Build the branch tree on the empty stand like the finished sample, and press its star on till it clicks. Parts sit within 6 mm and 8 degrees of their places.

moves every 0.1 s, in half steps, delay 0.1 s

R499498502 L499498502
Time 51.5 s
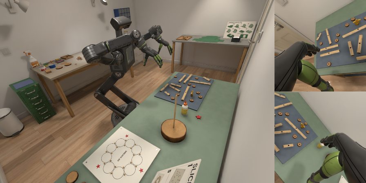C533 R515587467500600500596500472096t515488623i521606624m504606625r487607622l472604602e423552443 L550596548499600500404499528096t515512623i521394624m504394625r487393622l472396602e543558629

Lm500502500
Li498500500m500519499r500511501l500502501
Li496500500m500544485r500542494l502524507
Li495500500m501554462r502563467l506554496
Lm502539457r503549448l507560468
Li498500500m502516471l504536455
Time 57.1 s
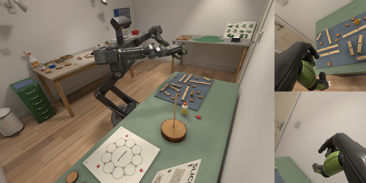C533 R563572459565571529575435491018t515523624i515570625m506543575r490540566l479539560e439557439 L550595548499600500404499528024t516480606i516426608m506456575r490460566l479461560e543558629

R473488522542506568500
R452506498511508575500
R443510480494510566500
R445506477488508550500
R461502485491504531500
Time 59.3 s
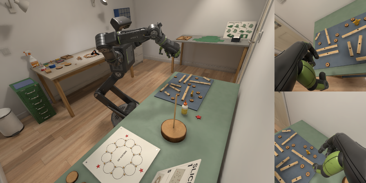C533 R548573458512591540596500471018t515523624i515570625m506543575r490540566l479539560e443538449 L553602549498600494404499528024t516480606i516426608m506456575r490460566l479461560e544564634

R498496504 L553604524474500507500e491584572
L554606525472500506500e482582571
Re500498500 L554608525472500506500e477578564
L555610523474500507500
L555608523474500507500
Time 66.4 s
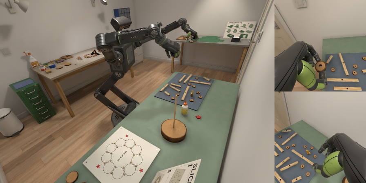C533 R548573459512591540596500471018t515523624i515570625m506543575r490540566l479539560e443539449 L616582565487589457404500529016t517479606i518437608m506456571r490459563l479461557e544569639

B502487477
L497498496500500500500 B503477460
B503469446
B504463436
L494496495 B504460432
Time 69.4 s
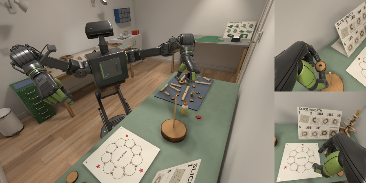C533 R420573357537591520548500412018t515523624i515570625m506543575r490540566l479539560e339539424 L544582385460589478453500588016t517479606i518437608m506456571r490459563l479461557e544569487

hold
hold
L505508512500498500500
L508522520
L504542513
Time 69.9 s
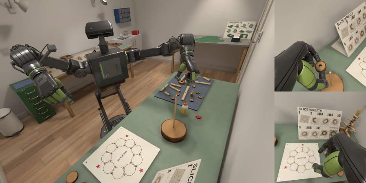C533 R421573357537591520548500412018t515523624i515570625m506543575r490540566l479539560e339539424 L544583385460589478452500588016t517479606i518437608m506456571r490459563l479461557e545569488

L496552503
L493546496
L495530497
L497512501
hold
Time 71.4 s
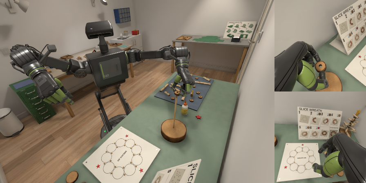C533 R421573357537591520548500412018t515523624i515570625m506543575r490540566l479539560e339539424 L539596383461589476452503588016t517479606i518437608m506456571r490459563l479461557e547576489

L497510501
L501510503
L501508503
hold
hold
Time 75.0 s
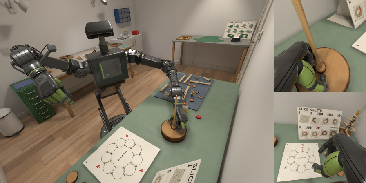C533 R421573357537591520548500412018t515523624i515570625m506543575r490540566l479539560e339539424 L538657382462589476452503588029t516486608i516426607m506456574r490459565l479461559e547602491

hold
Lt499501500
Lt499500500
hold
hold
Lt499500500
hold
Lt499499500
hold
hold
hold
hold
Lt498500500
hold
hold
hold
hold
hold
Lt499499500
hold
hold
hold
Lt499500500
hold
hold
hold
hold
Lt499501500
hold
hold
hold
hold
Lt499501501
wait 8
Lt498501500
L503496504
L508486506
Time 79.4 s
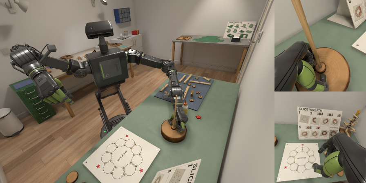C533 R421573357537591520548500412018t515523624i515570625m506543575r490540566l479539560e339539424 L538657382462589476452503588028t516485608i516426607m506456574r490459565l479461559e547602491

L515472510
L522458513t501498499
L521456515t502495499
L516464513t502495499
L510478507
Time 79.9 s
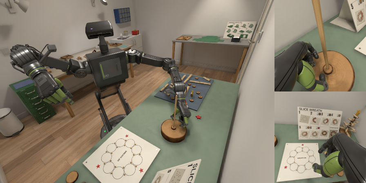C533 R421573357537591520548500412018t515523624i515570625m506543575r490540566l479539560e339539424 L543649385462589476452503588026t515482607i516426607m506456574r490459565l479461559e549600494

L505488503
hold
L499498502
hold
Lt501500501i500499502
Lt501504508i498493510
Lt503514515i498481516
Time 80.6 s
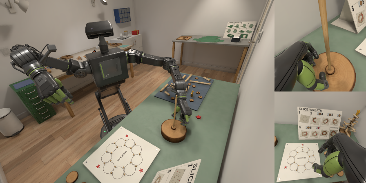C533 R421573357537591520548500412018t515523624i515570625m506543575r490540566l479539560e339539424 L544647385462589476452503588025t517480607i516425609m506456574r490459565l479461559e549599495

Lt499525515i499476513
Lt499525508i501482506
Lt499516501
Lt499507499i501495499
Lt498503499i500497499
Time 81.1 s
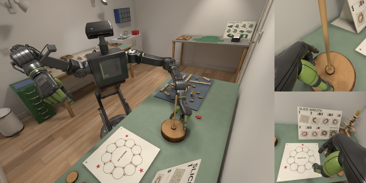C533 R421573357537591520548500412018t515523624i515570625m506543575r490540566l479539560e339539424 L544647385462589476452503588068t517510624i515397625m506456574r490459565l479461559e549599495

hold
hold
L501490516500496500500t500484501i500511501
L504480536500494500500i500511502
L507466566500490500500t500486501i500514501
L508454591500488500500t500488500i500512500
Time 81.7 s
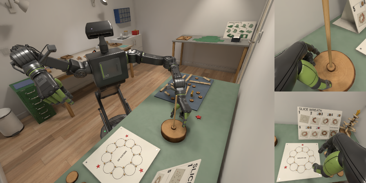C533 R421573357537591520548500412018t515523624i515570625m506543575r490540566l479539560e339539424 L544645390463589475449503586051t515497624i515405626m506456574r490459565l479461559e551597498

L509446607500486500500t500486500i500511500
L510442613500484500500t500488500i500510500e517466609
L513446616502484501500t500490500i500511500
L517452618502484501500t500493500i500511500
L523462619503482499500t500494499i500508499
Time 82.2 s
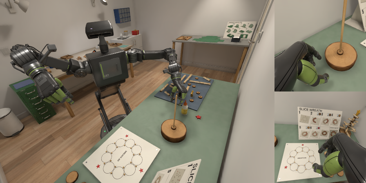C533 R421573357537591520548500412018t515523624i515570625m506543575r490540566l479539560e339539424 L547631419467589469437503578025t515480625i515424626m506456574r490459565l479461559e556590526

L531474621503482499500t500499500i500504500
L541490619502482501500t500492498i501510498m500500499
L549506616502482501500t501482495i502520494m500500497r500500497l500500497
L555522608502482501500t500501500i500498500m500500501r500500501l501500500
L557534600502482501500
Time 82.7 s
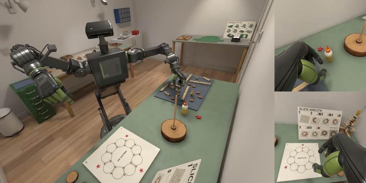C533 R421573357537591520548500412018t515523624i515570625m506543575r490540566l479539560e339539424 L558628450474590465424503565001t516466621i517443622m506456572r490459564l478461558e549587557

L560542591503484499500r500500502l500500502
L561546584503486499500i499496501e464494554
L561550582502484501500e467496544
L563554583500484500500e469496538
L554558570501486498500
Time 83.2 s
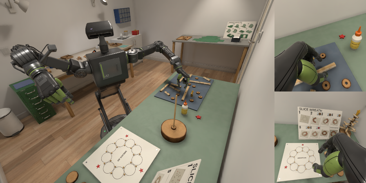C533 R421573357537591520548500412018t515523624i515570625m506543575r490540566l479539560e339539424 L575640474479590463415502553018t515476624i515429625m506456574r490459566l478461560e539584575

L545556548501490498500
L529550523
L515540505
L505520498
L501504498500498500500
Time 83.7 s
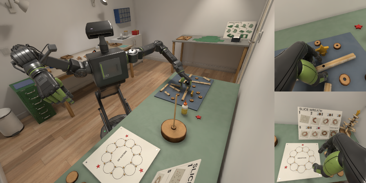C533 R421573357537591520548500412018t515523624i515570625m506543575r490540566l479539560e339539424 L584654483481591462413502549018t515477624i515429625m506456575r490459566l478461560e537584576

hold
hold
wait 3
L499498497
hold
hold
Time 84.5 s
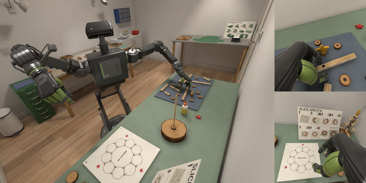C533 R421573357537591520548500412018t515523624i515570625m506543575r490540566l479539560e339539424 L584654483482590462412502548018t515477624i515429625m506456574r490459566l478461560e538584576

hold
L501510498
L503520495500502500500
L503526495
L503524495
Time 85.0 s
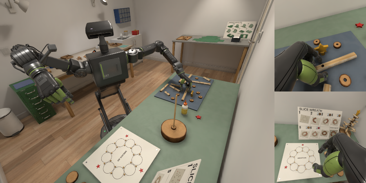C533 R421573357537591520548500412018t515523624i515570625m506543575r490540566l479539560e339539424 L584657482481590462413502549018t515476624i515429625m506456574r490459566l478461560e539584574

L502520496
L500514500
L499506502
L497506501
hold
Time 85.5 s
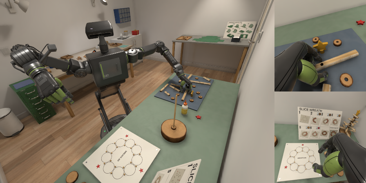C533 R421573357537591520548500412018t515523624i515570625m506543575r490540566l479539560e339539424 L585661482481590461413503549018t516476624i515429625m506456575r490459566l478461560e540585572

Lt498501501
Lt498498501i500505500
Lt499497501
Lt499496500i500506500
Lt499495500i500506500
Lt499494500i500506500
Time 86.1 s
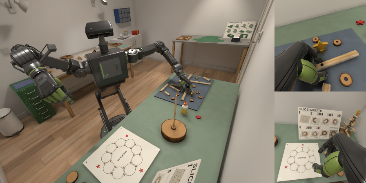C533 R420573357537591520548500412018t515523624i515570625m506543575r490540566l479539560e339539424 L584660482481590462413502549013t516474625i515435626m506456574r490459566l478461560e540585572

Li501506500
Lt499493500i501506500
Lt499492499i500503500
Lt499493498i500505498m500500499
Lt499490497i501508497m500500497r500500497l500500497
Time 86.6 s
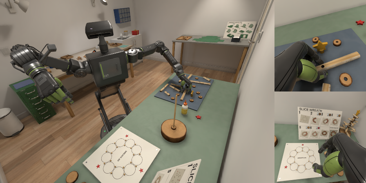C533 R420573357537591520548500412018t515523624i515570625m506543575r490540566l479539560e339539424 L584660482481590462413502549008t516472626i515440626m506456574r490459566l478461560e540585572

Ll501500497
Lt499488497i501508498m500500497r500500497
Lm500500497r500500497l501499498
Lm500500497l500500498
Lm500500497r500500497l500500498
L503504499m500500497r500500497l500500498
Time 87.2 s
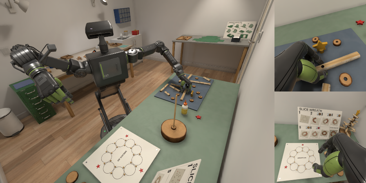C533 R420573357537591520548500412018t515523624i515570625m506543575r490540566l479539560e339539424 L584660482481590462413502549008t516472625i516442626m506456569r490459561l479460555e540585572

L501490498
L500472496m500500497r499499498l500499498
L491446482501502498500t501491498
L478426469501504498500t502493499i501506498m500500499r500499500l500499500
L461416449500506500500m500500501r500499501l500500501
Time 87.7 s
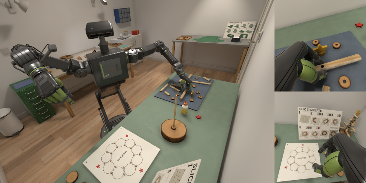C533 R421573357537591520548500412018t515523624i515570625m506543575r490540566l479539560e339539424 L584655480481591462413502549007t515471625i516441626m507456565r490459558l478459553e540584573

L453416434500506500500m500500502r500500502
L448416425500506500500m500500502l501501501
L449416423500506500500t500492498i501508498
L449416423500506500500t500491498
L447416424500508500500i502509497m500500499r500499499
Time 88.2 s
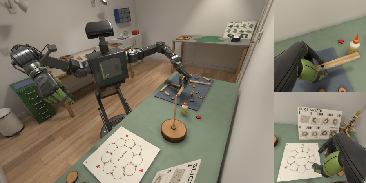C533 R421573357537591520548500412018t515523624i515570625m506543575r490540566l479539560e339539424 L572633463479591463415503553007t516471625i516440626m507456567r490459560l479460554e543585568

L447414424500508500500t501490498i502510497l500499499
L447414424500508500500m500500498r500499498
Re500498500 L448416425500506500500l500499499e532486415
L449416423498506499500
L450414421498506499500t502492497i501508497
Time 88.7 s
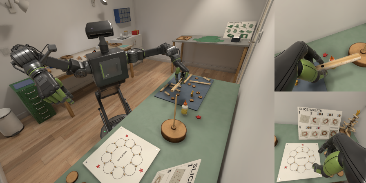C533 R421573357537591520548500412018t515523624i515570625m506543575r490540566l479539560e339539424 L558611442477591465419502559007t515470625i516440626m507456565r490458558l479459553e553585548

L449420418500508500500t501494498i500507498m500500501
L456428410500508500500r500501501l500501501
L463440401500508500500m500500502r500501502
L473456390500508500500l501501502e487466388
L482472385498508499500
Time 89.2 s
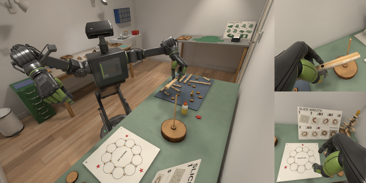C533 R421573357537591520548500412018t515523624i515570625m506543575r490540566l479539560e339539424 L546591418475591466423502564007t516471625i515440626m507456566r490459559l478460553e555578519

L494490387498506499500
L503504396498504499500t501492499i501508498
L507510425498504499500t501492498
L507508454t501491498i501509497m500500499r500500499l500499499
L507504481t501490498i502510497r500499498
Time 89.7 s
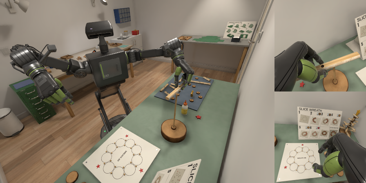C533 R421573357537591520548500412018t515523624i515570625m506543575r490540566l479539560e339539424 L544589390472591469427502569007t516471625i515440626m507456567r490459560l479460555e549574493

Lt500493498i501508497
Li501507498r499500500
Lm500500501r500501501l500501501
hold
Lt501494499r500500501
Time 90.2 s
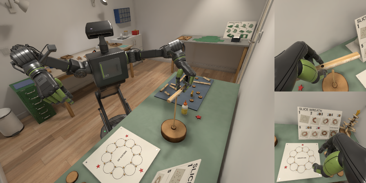C533 R421573357537591520548500412018t515523624i515570625m506543575r490540566l479539560e339539424 L545590387473591468427503569007t516471625i515440626m507456567r490458559l479459554e548574491

hold
L502498505
hold
hold
hold
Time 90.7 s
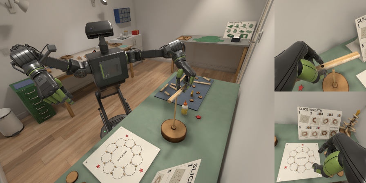C533 R421573357537591520548500412018t515523624i515570625m506543575r490540566l479539560e339539424 L545590387473591468427503569008t516471625i516441626m507456567r490459560l478460555e548574492

L489498499498502499500
L480498495496502496500
L475500492494502495500
L475502492494502495500
L479506494496502496500
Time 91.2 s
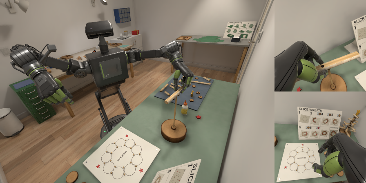C533 R421573357537591520548500412018t515523624i515570625m506543575r490540566l479539560e339539424 L541590385475590465429507570008t516471625i516441626m507456567r490459560l478460555e548575491

L486508497497502496500e499498497
L494510499
L499508502
L501510503
L501508503
